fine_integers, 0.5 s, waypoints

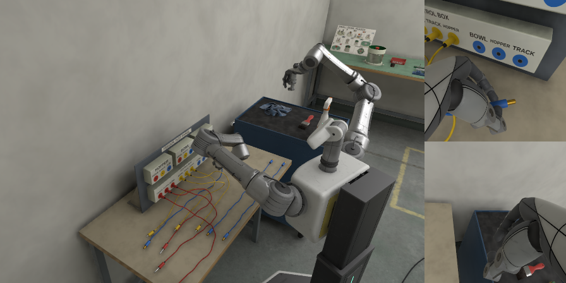R 595 -354 462, 5 16 -99, 96 -29 0, 9, tips 17 32 122, 18 69 124, 6 47 80, -10 43 72. L 680 28 57, 44 -41 -80, -51 -85 16, 1, tips 18 -39 121, 19 -62 123, 7 -49 68, -11 -47 60. Base. Camera -469 951 1171, 67 -50 -54, -59 -80 1
59519,-35423,46245,-24392,-18010,-2129,941,1671,3244,12197,1797,6941,12352,643,4669,8032,-1048,4327,7173,68027,2805,5735,26382,-6628,7903,52,1778,-3870,12149,1898,-6232,12262,680,-4852,6770,-1073,-4712,6005,0,0,0

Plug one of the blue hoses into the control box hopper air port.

59520,-35418,46242,-24399,-18020,-2122,921,1658,3263,12196,1788,6892,12342,621,4719,8007,-1047,4327,7182,68291,4572,7014,27314,-1186,8681,0,1778,-4528,11965,2002,-5576,11997,682,-4790,6794,-1072,-4649,6015,1,-1,-3
